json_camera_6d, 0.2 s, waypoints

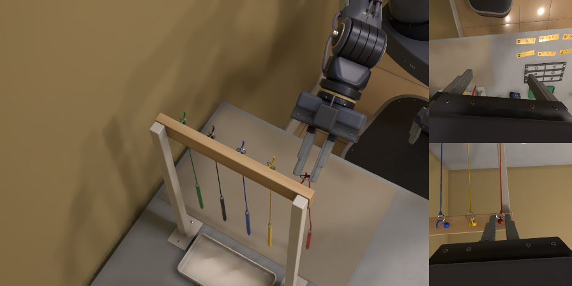R 152 47 1075, -36 93 11, 88 38 -28, 17. L 426 22 1222, 7 49 87, 75 55 -37, 110. Camera 1422, -6 -50 -87
{"right": {"position": [0.152, 0.047, 1.075], "rotation": [0.298, 0.003, 0.955, 0.884, 0.376, -0.277], "gripper": 0.017}, "left": {"position": [0.426, 0.022, 1.222], "rotation": [0.661, -0.672, 0.333, 0.747, 0.551, -0.371], "gripper": 0.110}}

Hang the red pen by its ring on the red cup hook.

{"right": {"position": [0.152, 0.047, 1.075], "rotation": [0.298, 0.003, 0.955, 0.884, 0.376, -0.277], "gripper": 0.034}, "left": {"position": [0.426, 0.022, 1.222], "rotation": [0.661, -0.672, 0.334, 0.747, 0.551, -0.371], "gripper": 0.110}}
